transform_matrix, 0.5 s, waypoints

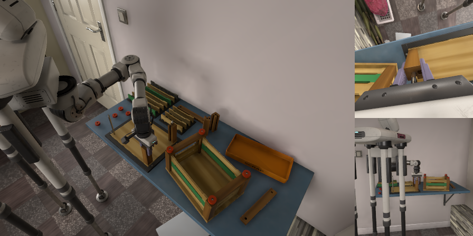R 506 -155 100, 0 0 -100, -49 87 0, 31. Base. Camera 446 -739 873, 24 67 -70, 94 -33 1
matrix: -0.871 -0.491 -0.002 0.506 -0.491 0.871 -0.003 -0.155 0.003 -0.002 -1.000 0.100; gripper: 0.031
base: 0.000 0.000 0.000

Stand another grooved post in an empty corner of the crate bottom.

matrix: -0.875 -0.484 -0.007 0.506 -0.484 0.875 -0.003 -0.155 0.008 0.000 -1.000 0.100; gripper: 0.044
base: -0.001 0.000 0.000
